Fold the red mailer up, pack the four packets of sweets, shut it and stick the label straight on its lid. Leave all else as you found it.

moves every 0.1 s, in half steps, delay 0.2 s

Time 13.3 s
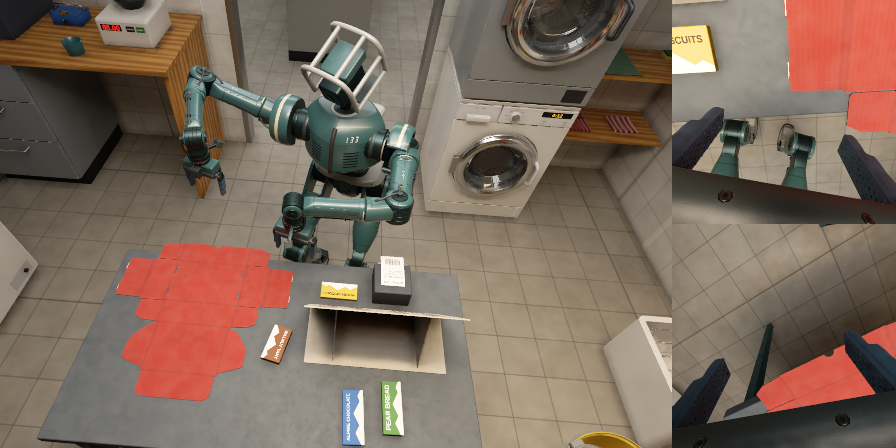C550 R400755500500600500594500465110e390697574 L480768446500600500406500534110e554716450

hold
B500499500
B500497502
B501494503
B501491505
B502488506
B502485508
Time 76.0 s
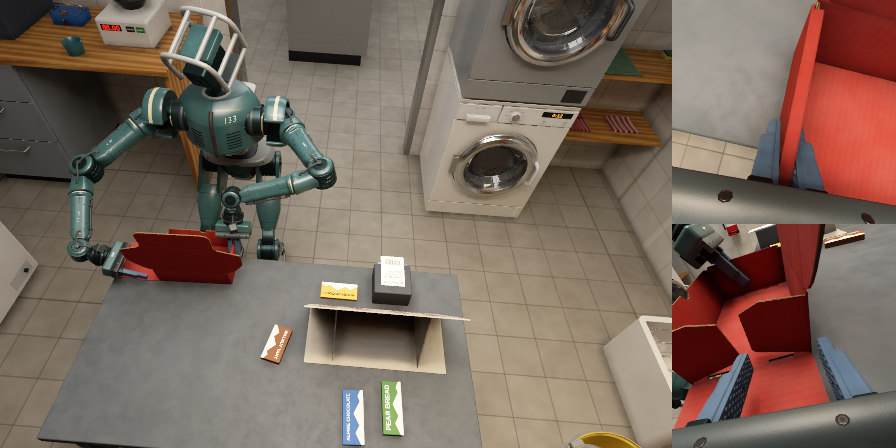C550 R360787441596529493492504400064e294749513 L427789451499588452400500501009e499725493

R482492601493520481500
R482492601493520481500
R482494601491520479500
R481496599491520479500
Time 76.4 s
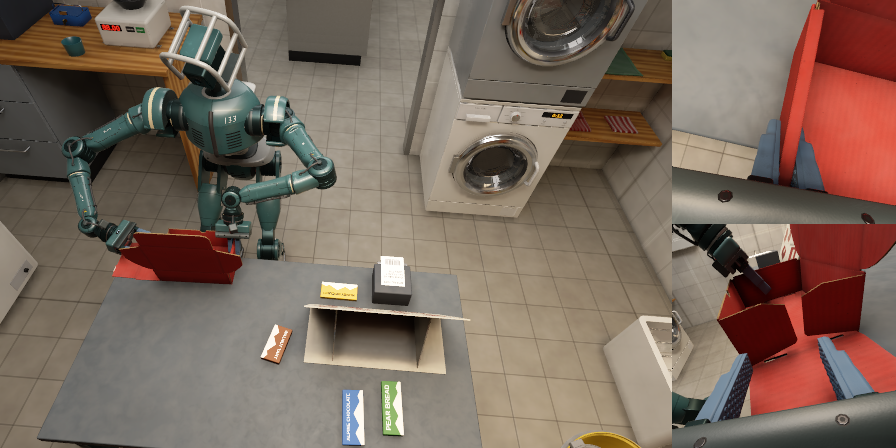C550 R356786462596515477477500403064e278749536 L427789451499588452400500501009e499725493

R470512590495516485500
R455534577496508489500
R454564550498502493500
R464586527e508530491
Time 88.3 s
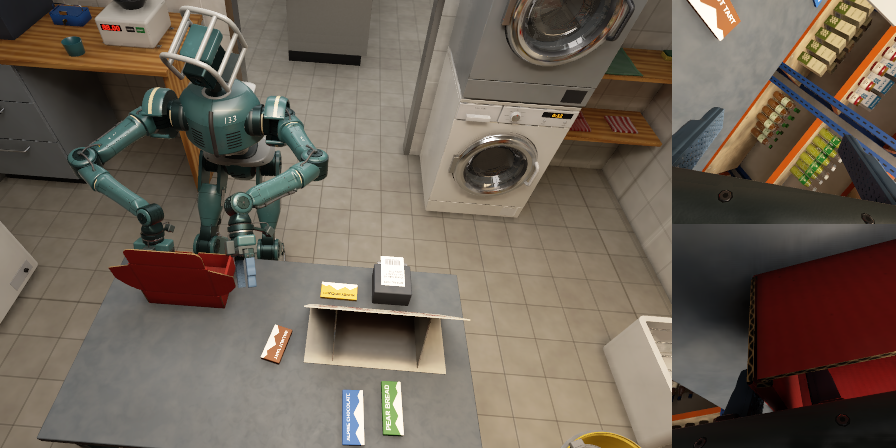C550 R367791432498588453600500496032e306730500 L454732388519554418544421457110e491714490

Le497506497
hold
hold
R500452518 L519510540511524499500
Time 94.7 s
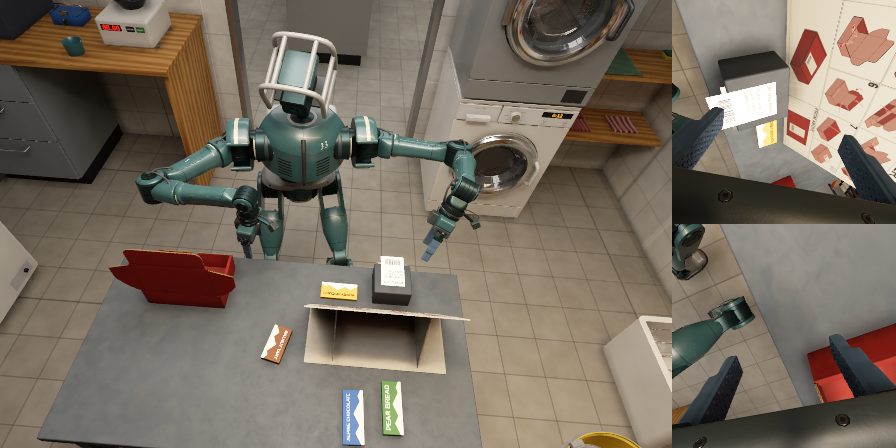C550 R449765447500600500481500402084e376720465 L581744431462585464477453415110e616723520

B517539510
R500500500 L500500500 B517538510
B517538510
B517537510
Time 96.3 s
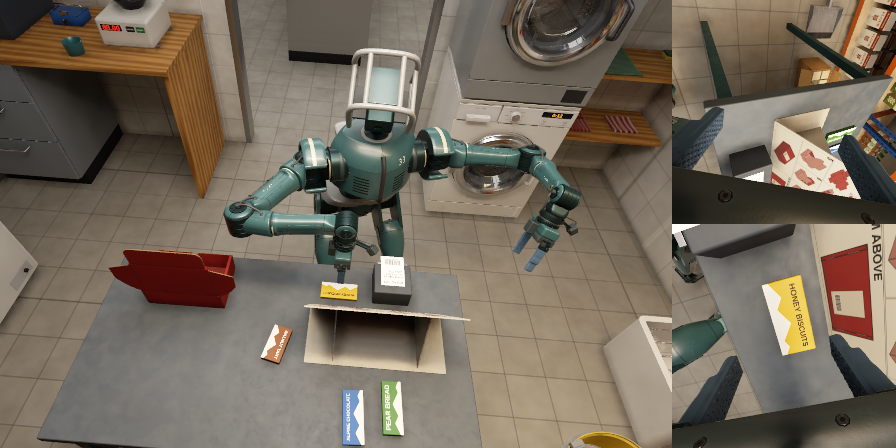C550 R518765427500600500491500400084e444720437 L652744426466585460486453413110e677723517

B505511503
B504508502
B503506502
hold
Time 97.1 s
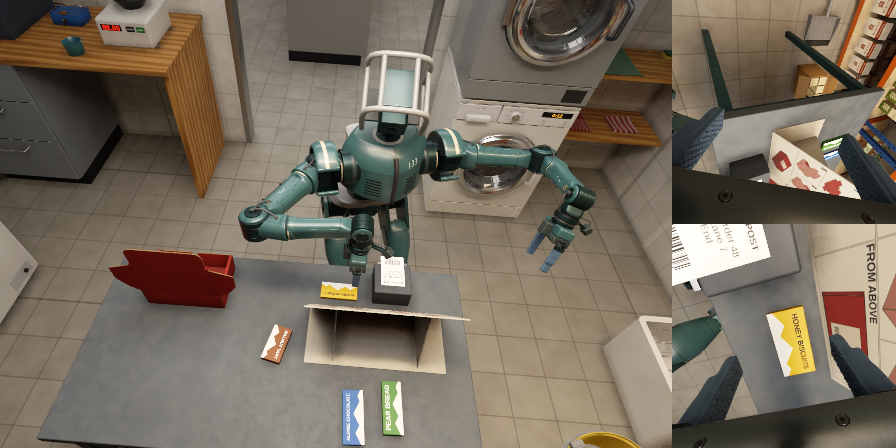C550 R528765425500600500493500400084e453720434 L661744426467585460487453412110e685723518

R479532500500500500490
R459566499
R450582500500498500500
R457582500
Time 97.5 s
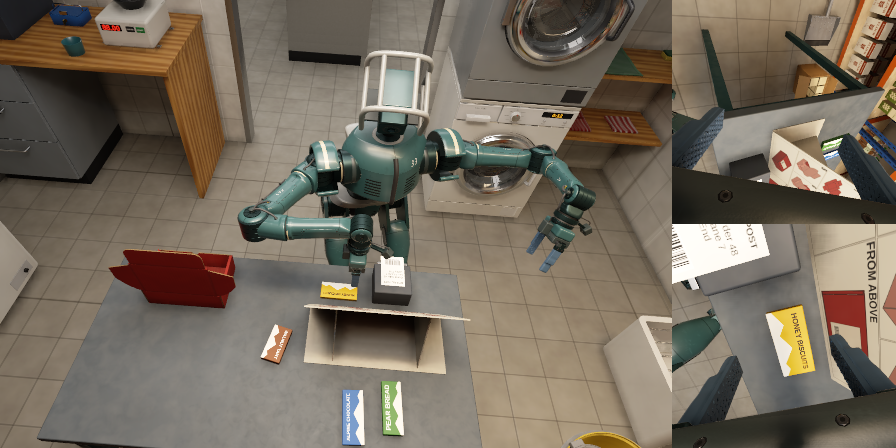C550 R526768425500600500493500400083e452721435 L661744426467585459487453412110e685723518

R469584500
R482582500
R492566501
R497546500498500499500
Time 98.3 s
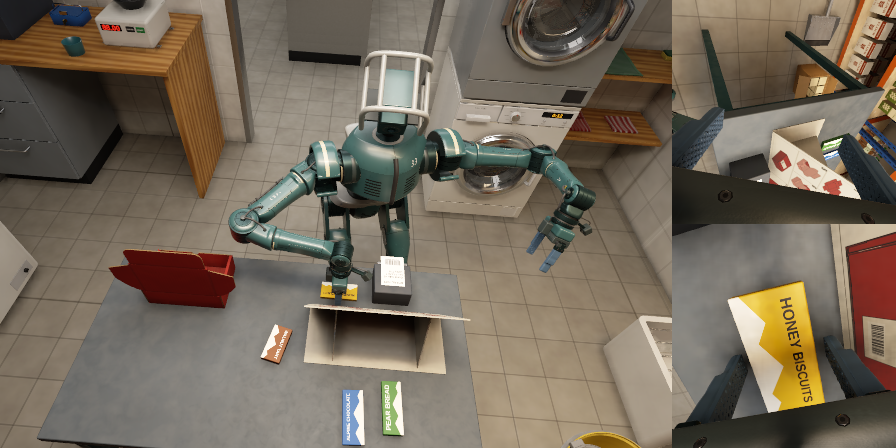C550 R516796425500600500494500400074e443734443 L661744426467585460487453412110e685723518

hold
hold
hold
hold
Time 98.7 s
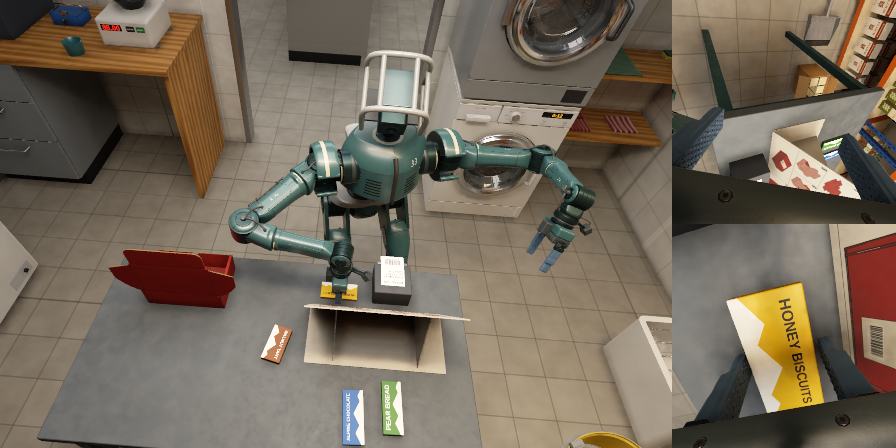C550 R516796425500600500494500400060e443734442 L661744426467585460487453412110e685723518

hold
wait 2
R500448500e498472499
R497398500
R485378503
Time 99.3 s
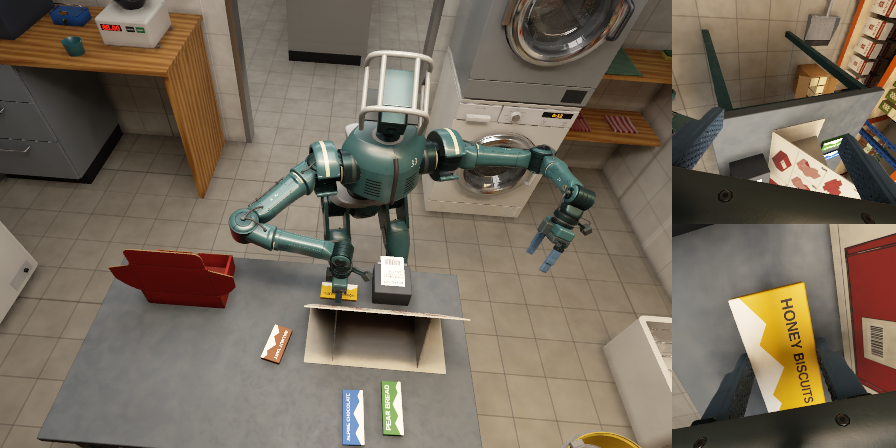C550 R516795425500600500494500400057e443734442 L661744426467585460487453412110e685723518

R465390504
R428424504
R397458507
R380482508
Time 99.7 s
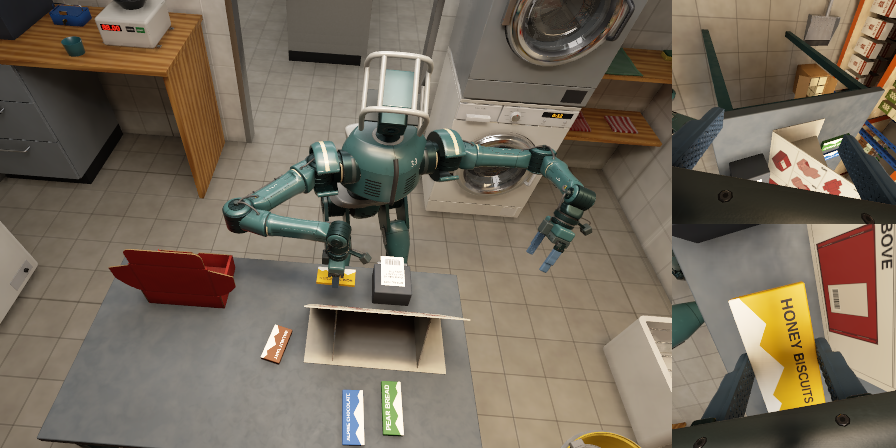C550 R511771425500600499494499400057e440725445 L661744426467585459487453412110e685723517

R377494508502498501500
R377498508
R376498510
R374496508
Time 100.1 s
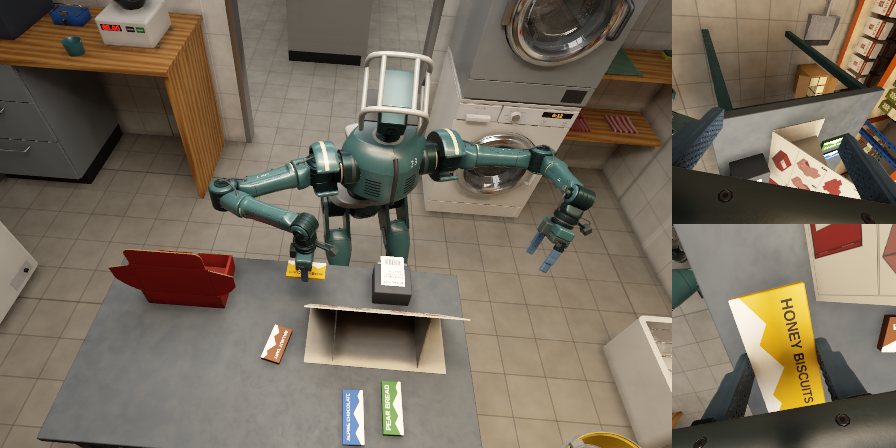C550 R486768427501600500495500400057e425725466 L661744426467585459487453413110e685723517

R377496508
R377498508
R377498508e494508571 Le502500501
R377496508e497510558
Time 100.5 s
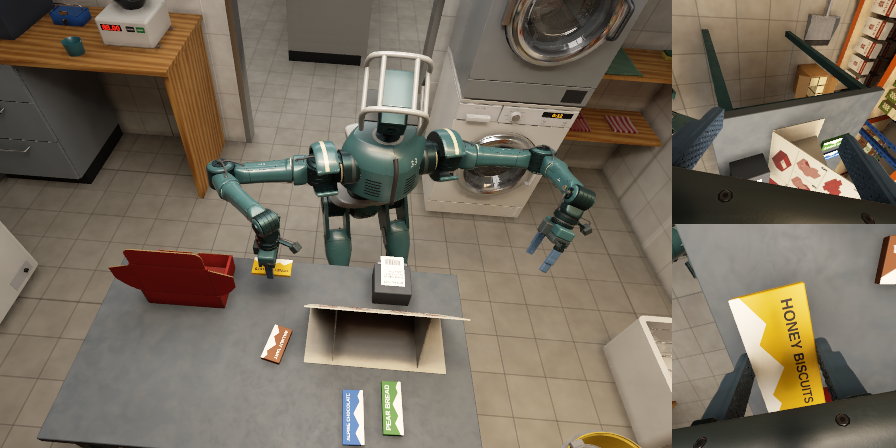C550 R459767428500600500495500400057e419726488 L661744426467585460487453412110e685723517

R379496507e499506547
R379498507499500502500e501500535
R379498507e502502525
R376496507e501502511
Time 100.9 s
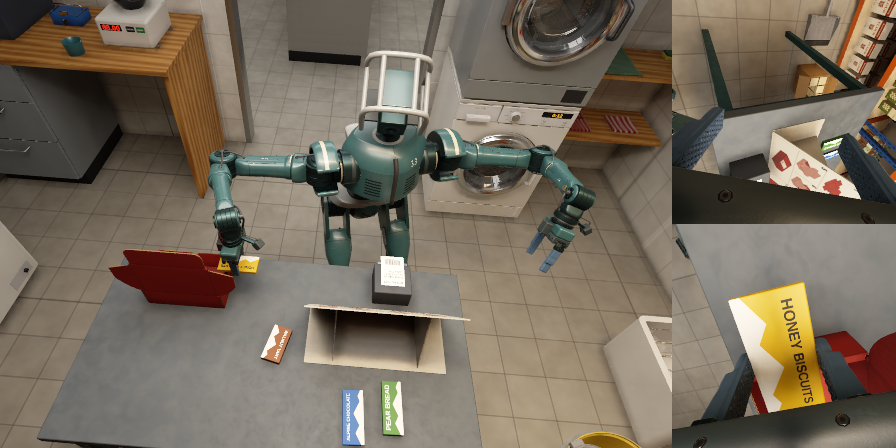C550 R433767429500600500495500400057e418727501 L661744426467585460487453412110e685723517

R379500507500498500500
R387522506
R402548503
R438582499
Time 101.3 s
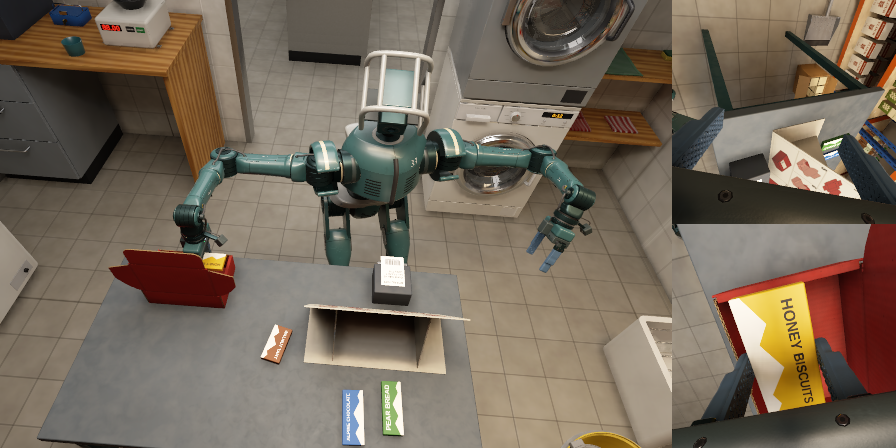C550 R407767431501600500495500400057e418727504 L661744426467585459487453412110e685723518

R473604498e500506500 Le500498500
R494598498e501508498
R500578497e501504498
R503556497e501504496
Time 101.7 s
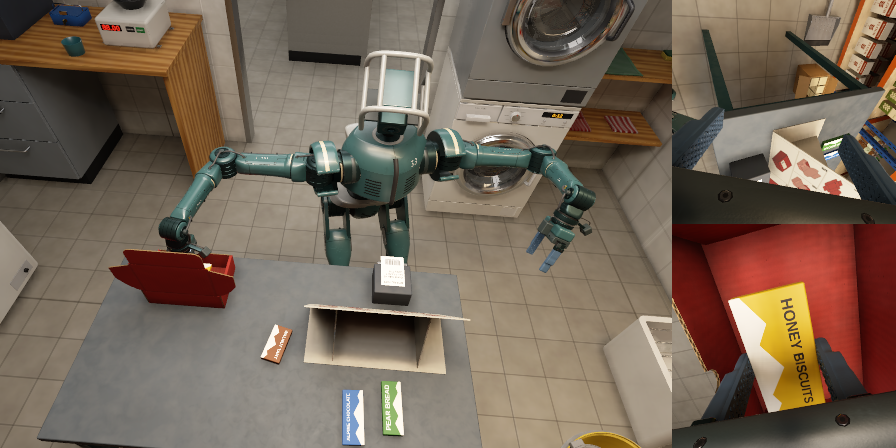C550 R395785432500600501495501400057e418727503 L661744426467585460487453412110e685723518

R501538498e500502494
R501518498
R500506500
hold
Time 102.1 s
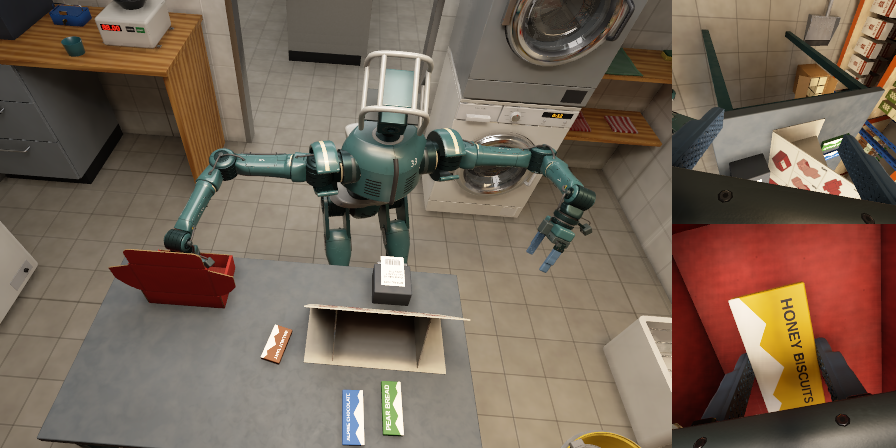C550 R395795431500600500496500400057e418728502 L661744426467585459487453412110e685722518

hold
R500504500500500500516
R500500500
R500492500
R502478501
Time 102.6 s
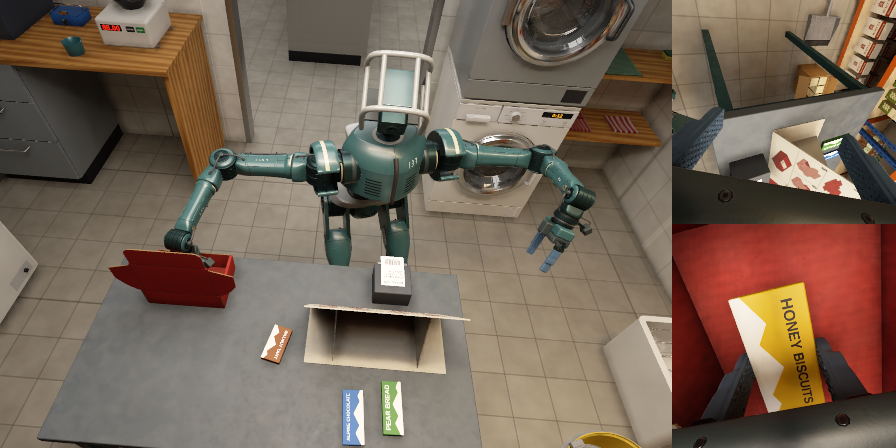C550 R395795431500600500496500400063e418728502 L661744426467585460487453412110e685722518

R502448501
R500418500
R500396500e500500503
R506386500500498500511e498500496
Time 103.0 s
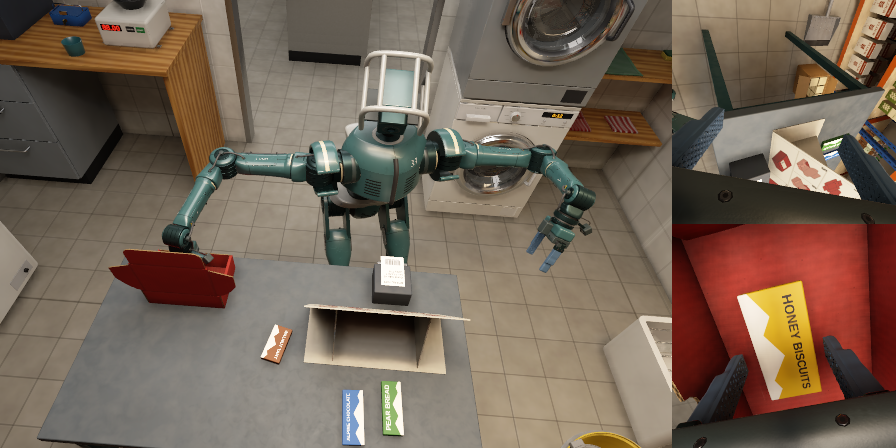C550 R395788432500600500496500400073e418727503 L661744426467585460487453412110e685722518

R529390503501492498500e500500494
R556404508501484496500e500492503 Le499498502
R588442515501472496500e503476521
R612478517502460494500e504464530 Le500504500
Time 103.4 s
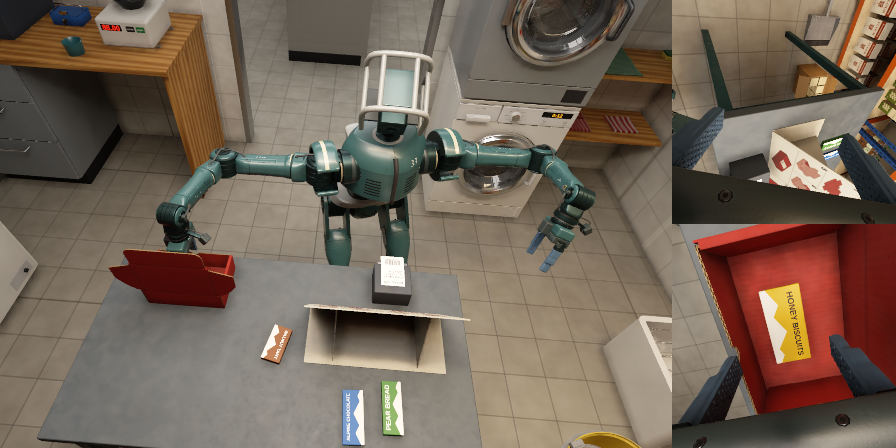C550 R399765432501600500499500400084e418727503 L661744426467585460487453412110e685722518

R624498512502456491500e503474521
R626504500503456490500
R620506477503456490500
R616508454505456491500
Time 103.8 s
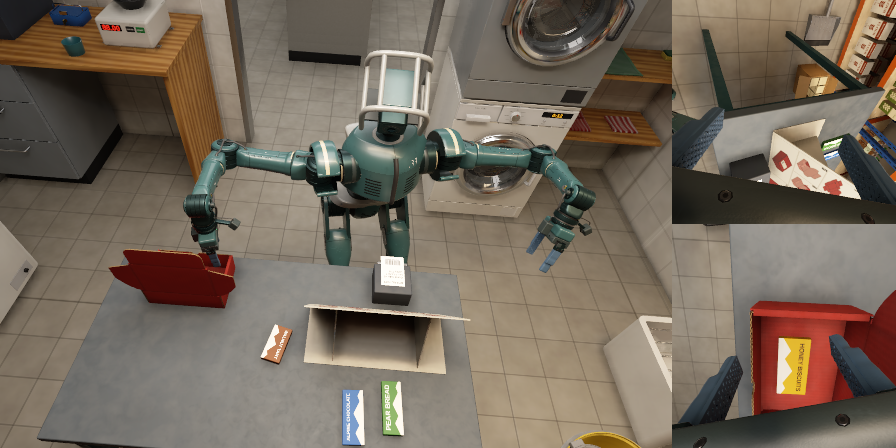C550 R422760435505600502527500404084e419722508 L661744426467585460487453412110e685723518

R609508438505458491500
R602506430505458491500
R598506426505458491500
R593506422505458491500
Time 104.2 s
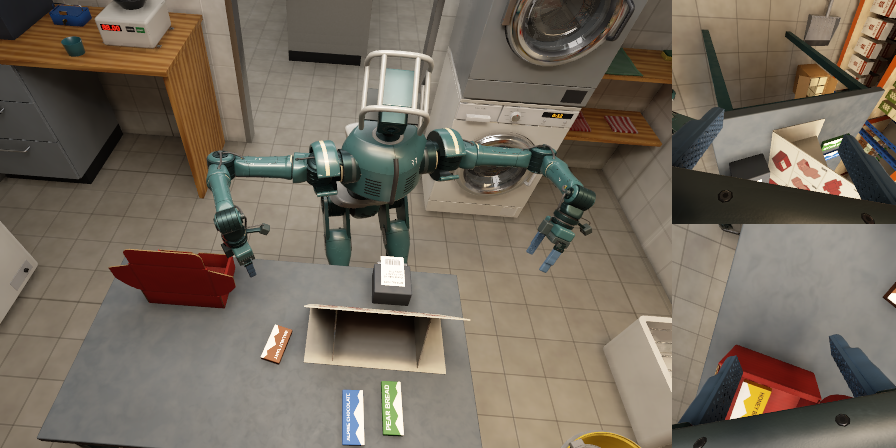C550 R446761425509599507555501417084e418722494 L661744426467585460487453412110e685722518

R580506410507458492500
R562506400505456494500e554512375
R540506389505458494500e566506380
R521504384505460494500e577500389
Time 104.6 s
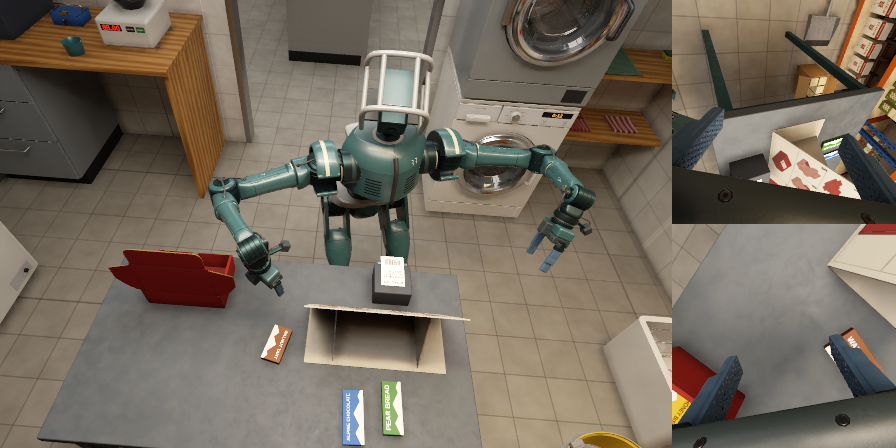C550 R465762407511598516579501438084e425726468 L661744426467585459487453412110e685722518

R511504388505462497500e582484402 Le499504502
R508504399504464498500e587466414 Le499500502
R503502423501474498500e572470441
R498500462
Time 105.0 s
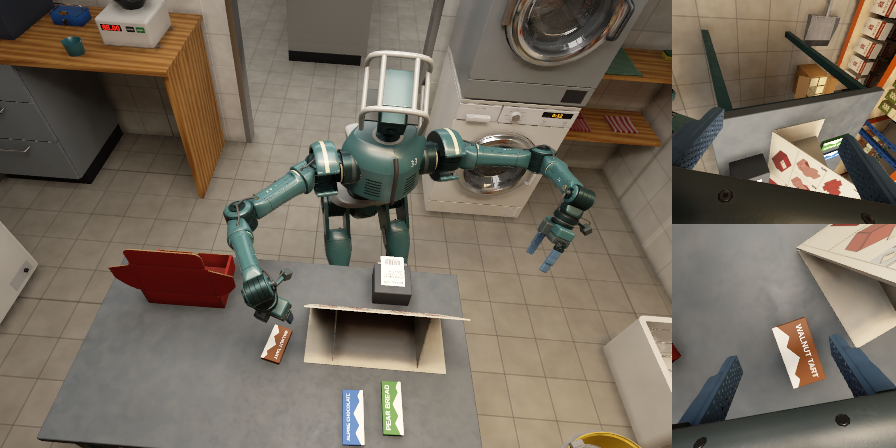C550 R470763384509597524593500464084e441726444 L661744426467585459487453413110e685723518

hold
hold
hold
hold
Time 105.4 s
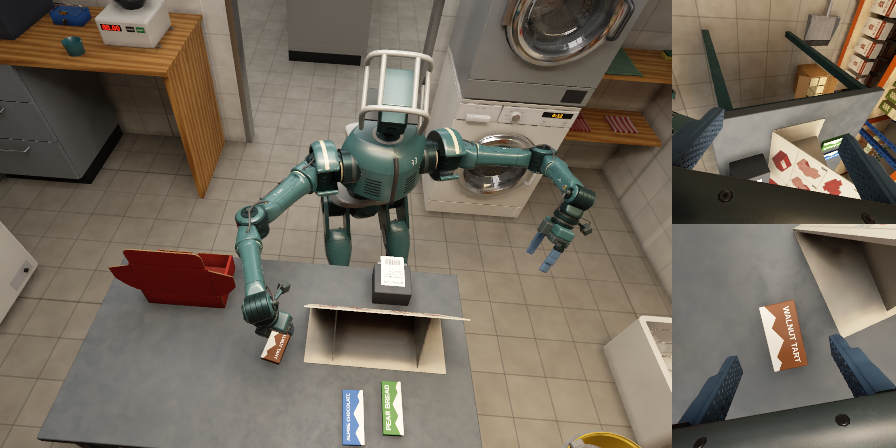C550 R470763377508596525596500472084e451722436 L661744426467585460487453412110e685722518

hold
hold
R497500500
hold
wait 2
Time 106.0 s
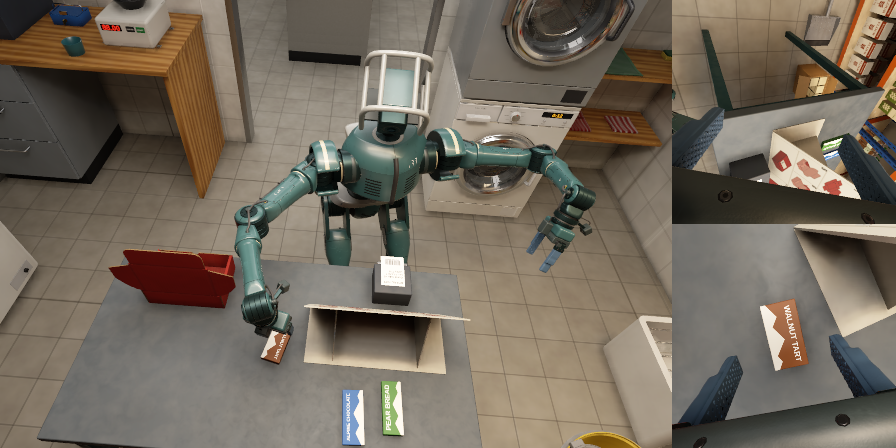C550 R470763377508597525596500471084e450722436 L661744426467585460487453412110e685722518

R495536490500498500500
R490574481
R489592480
R487590484
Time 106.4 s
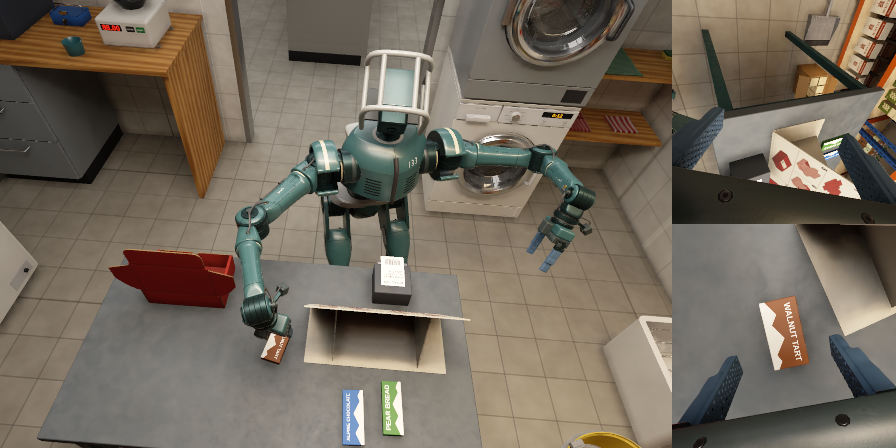C550 R469768375507597525596500472084e451723436 L661744426467585459487453413110e685722518

R494588495
R499582504
R502564510
R502544510
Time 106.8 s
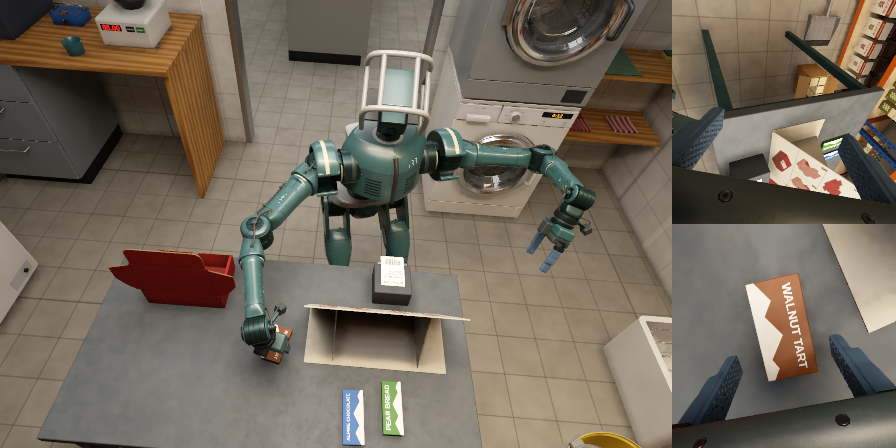C550 R468787373507597525596500472084e454730434 L661744426467585460487453412110e685722518

R502522504
hold
R500500500
R500500500500500500460
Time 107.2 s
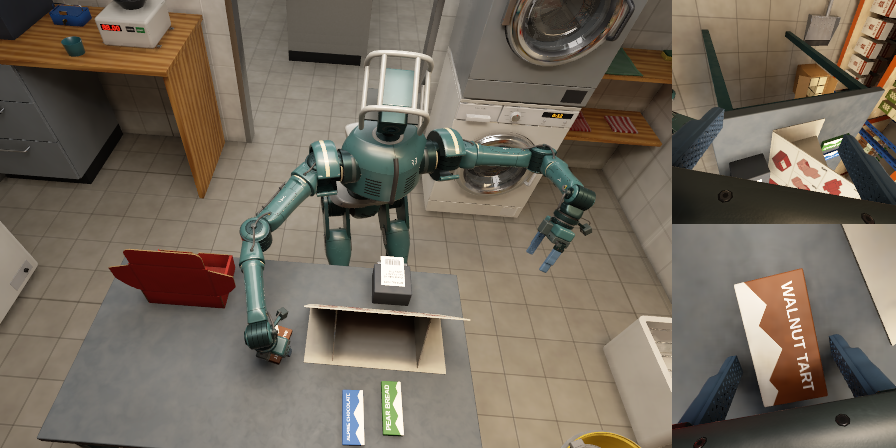C550 R468795375507597525596500472084e452735435 L661744426467585460487453412110e685722518

hold
hold
hold
hold
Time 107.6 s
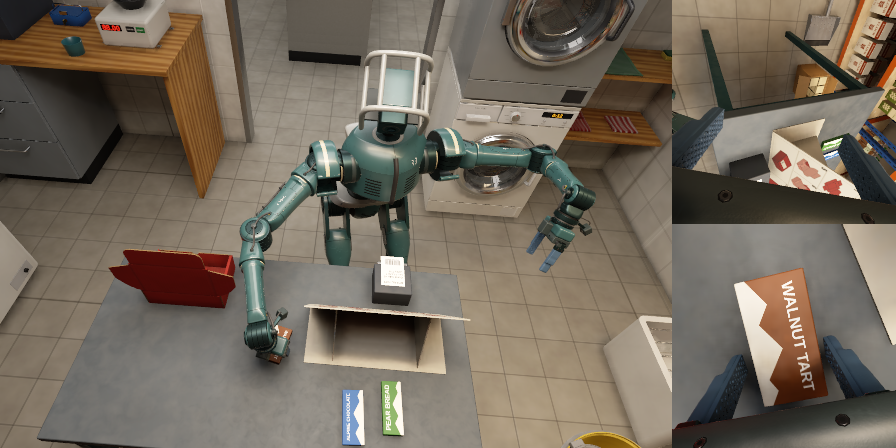C550 R468795375507597525596500472069e452735435 L661744426467585460487453412110e685722518

hold
hold
hold
R502450513
R502406531500504500500
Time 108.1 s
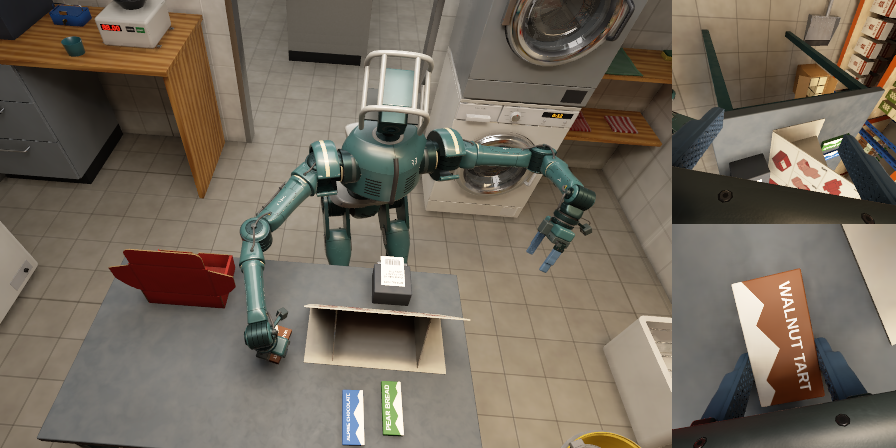C550 R468795375507597525596500472057e452735435 L661744426467585460487453412110e685722518

R503402564500518500500
R507430593502530501500
R510450611503534500500
R512458618501534498500
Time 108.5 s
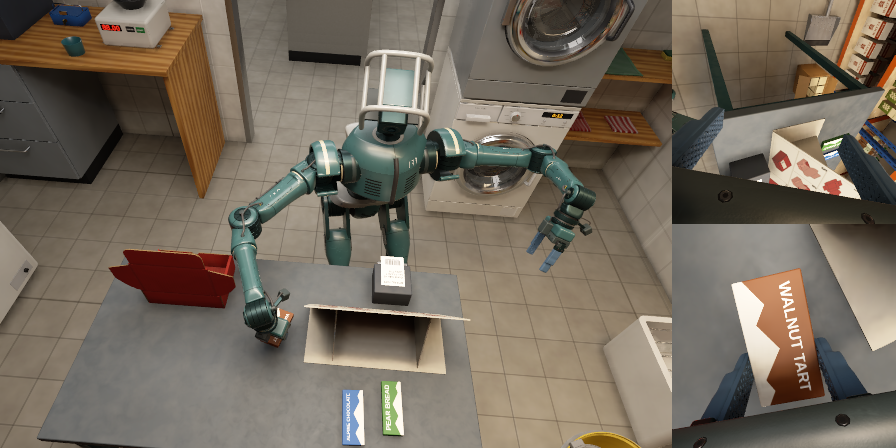C550 R469780384509597523593500464057e444730441 L661744426467585460487453412110e685722518

R512460621501534498500
R511460620503536500500
R501462619504536498500
R485464613503538497500
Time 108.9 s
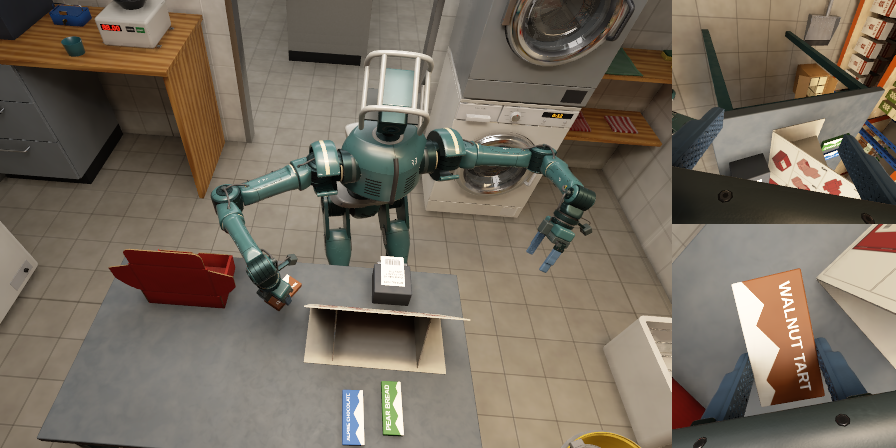C550 R471770409514597520582500442057e428727461 L661744426467585460487453412110e685722518

R451470595501540498500e468494617
R416478573503540500500e479500616
R393486554503536500500e490504604
R384490540501534498500e497504590
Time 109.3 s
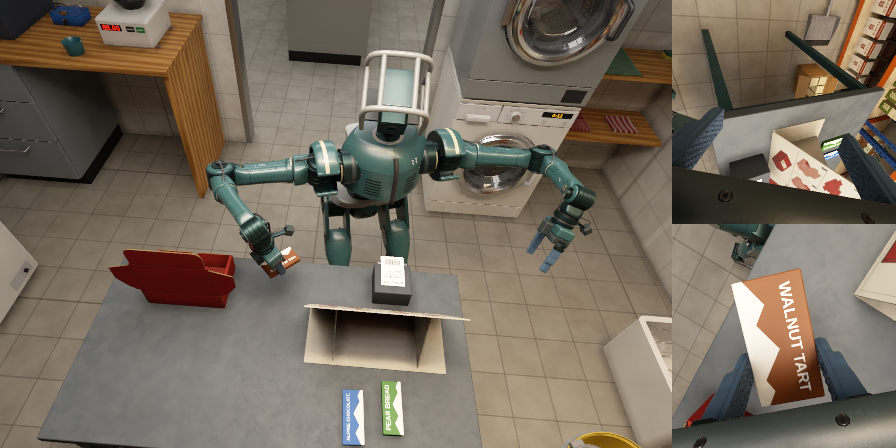C550 R464764430520597515562499422057e419725485 L661744426467585460487453412110e685723518

R380496523500534500500e502500568
R377500511502536501500e504486548
R377504500502536501500e503480524
R376508488499534502500e500488500
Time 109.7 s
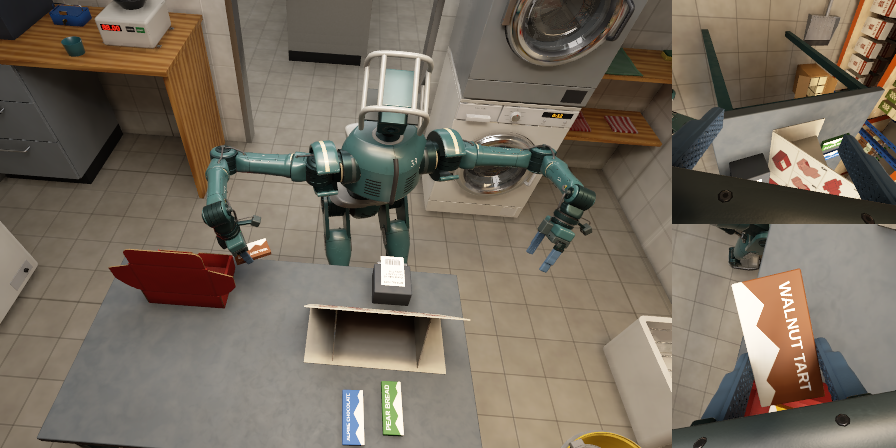C550 R439762437524596510540500408057e418725504 L661744426467585459487453413110e685723518

R375510483499534502500e499498483
R377512481499534502500e498498472
R378524482500536503500e497500461
R389542482500534503500e498502456
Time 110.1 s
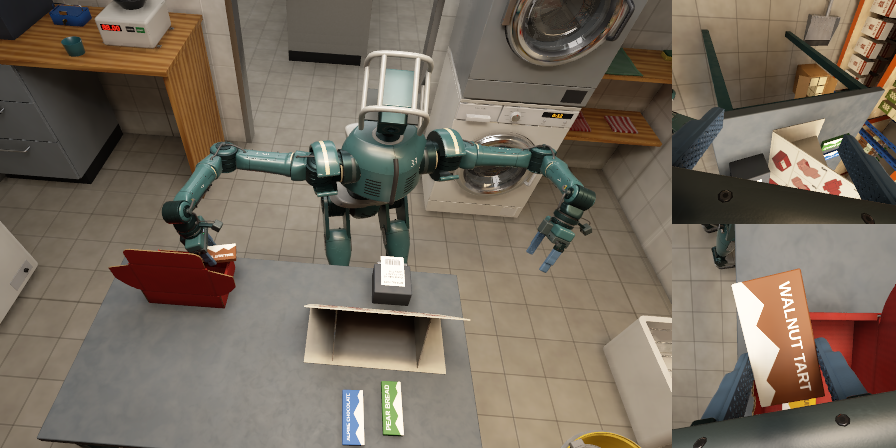C550 R413764435527596504515500401057e418723505 L661744426467585460487453412110e685723518

R421576488499522502500e497506466
R455602491
R481598494499502502500
R494578498
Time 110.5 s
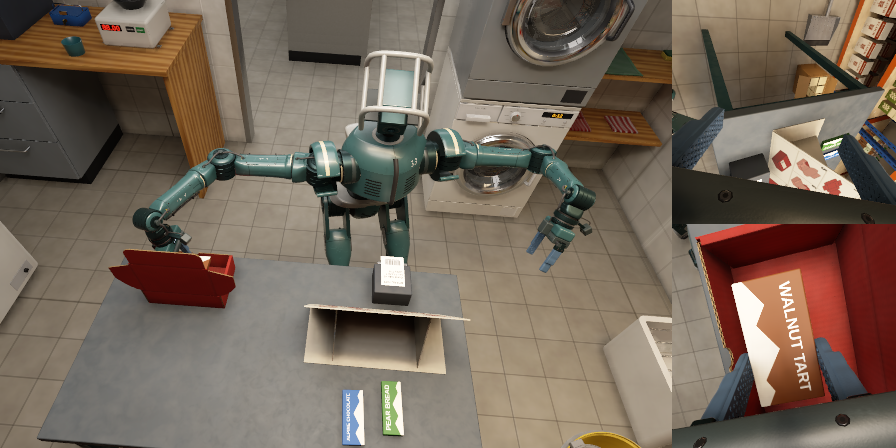C550 R393776432527596499496500400057e418723498 L661744426467585459487453412110e685723518

R498556499
R500538500
R500520500
hold
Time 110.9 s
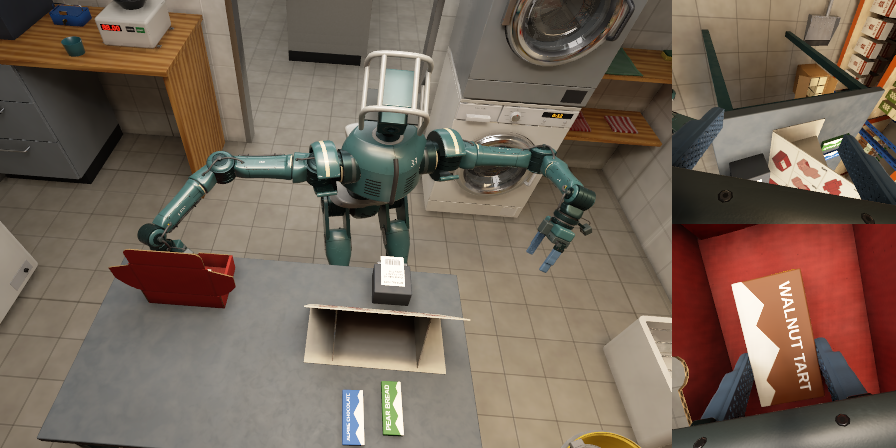C550 R392791432526597498495500400057e418724495 L661744426467585460487453412110e685723518

hold
hold
R500504500502500501516 L530524484517484499471
R500502500 L561550468537470497500
R501492498 L574564460544464498500
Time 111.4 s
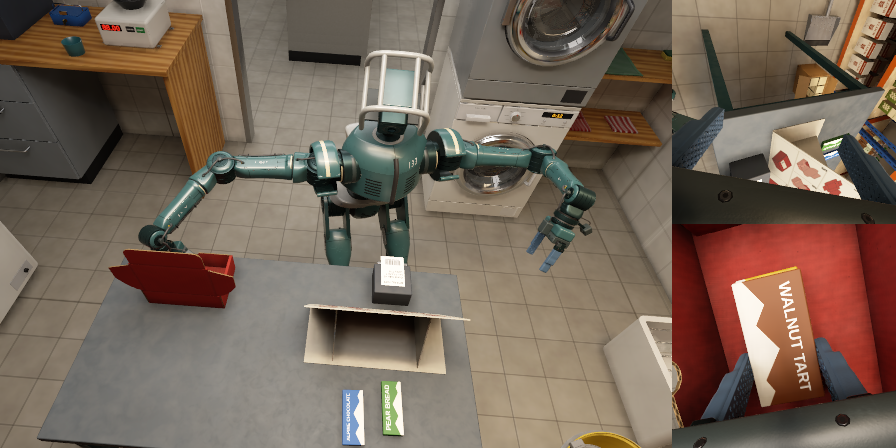C550 R392792432526597498495499400057e418724494 L661744426467585459487453412110e685723518

R501476498 L574560460543462500500
R502452501 L571558463543464502500
R500430500 L567554465540466503500
R500406500 L544536477527476502500
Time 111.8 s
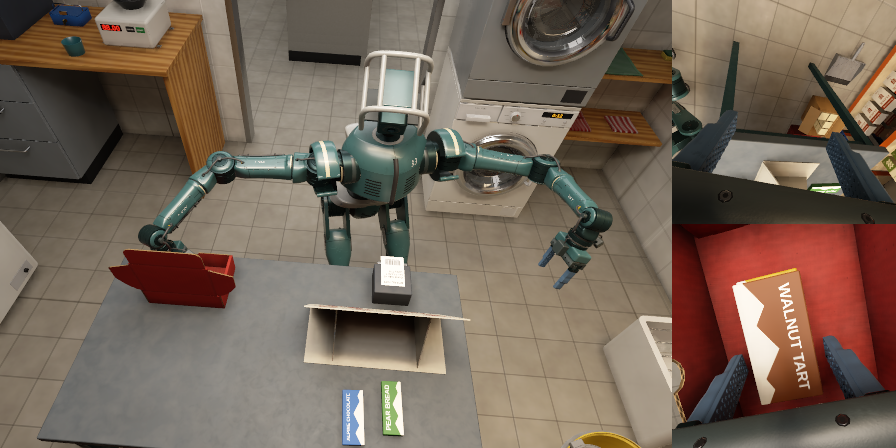C550 R392790432525597499495500400073e418724495 L675755419474594478510480403081e682722502

R504390501500500500487e500500503 L518516492511490499500
R530396508500498500500e498504511
R563416509500494503500e501494530
R590452511502492507500e502480547
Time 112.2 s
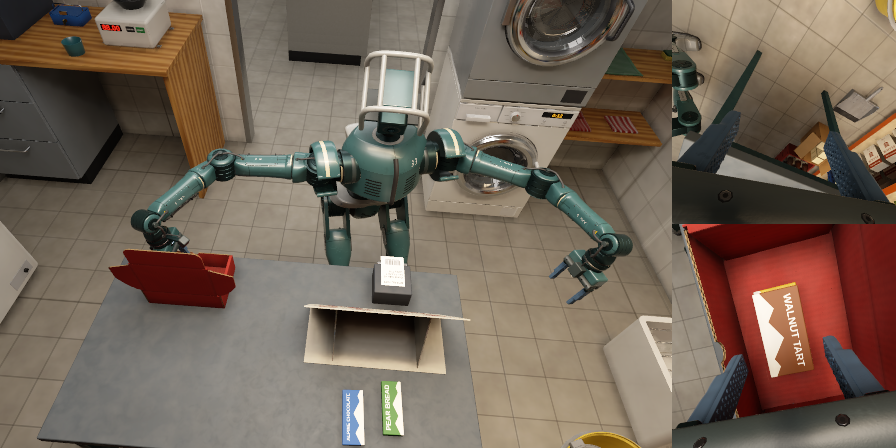C550 R392771432525597499495500400069e418723496 L685763414474596493526500404081e676722488

R610484513501492508500
R619502515501490508500
R622508515501490508500
R621508509502490507500 L500500500
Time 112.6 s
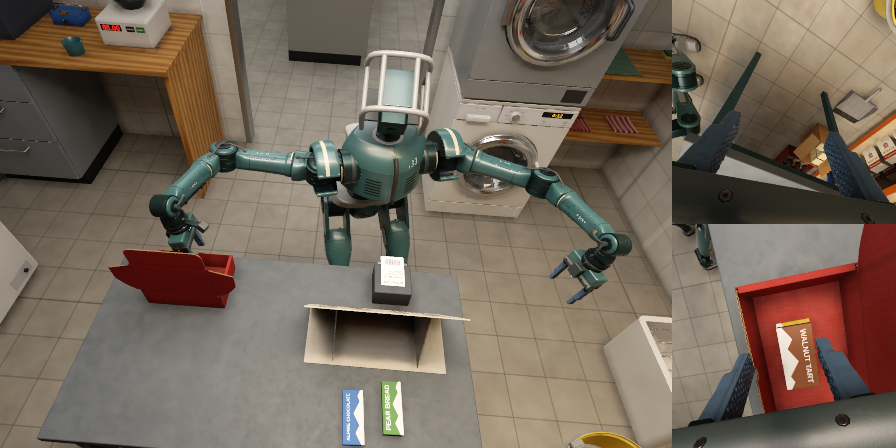C550 R409760434520598500500500400060e418720506 L685763414475597493526500403081e676722488

R622508502500490506500e498508499
R618504485499490507500
R615500467499490507500
R611498453499490507500
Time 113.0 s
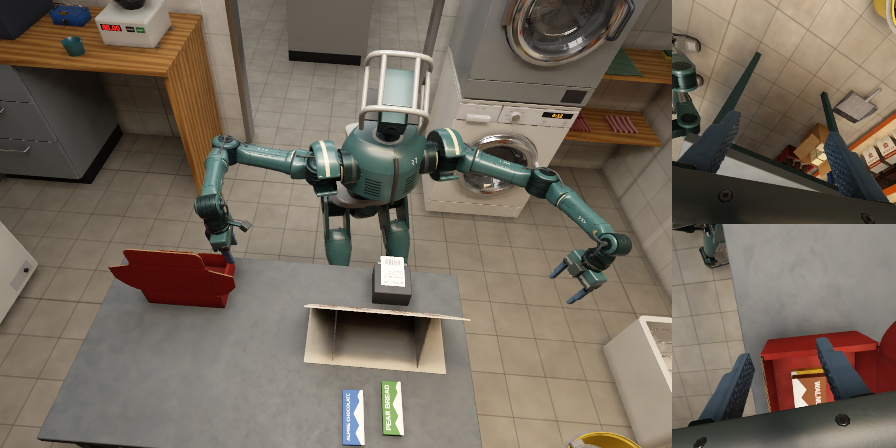C550 R435761436514599501507500400060e419720510 L685763414475597493526500403081e676722488

R606496444499492507500
R605494439499492507500
R605494439499490507500
R605494439499490507500
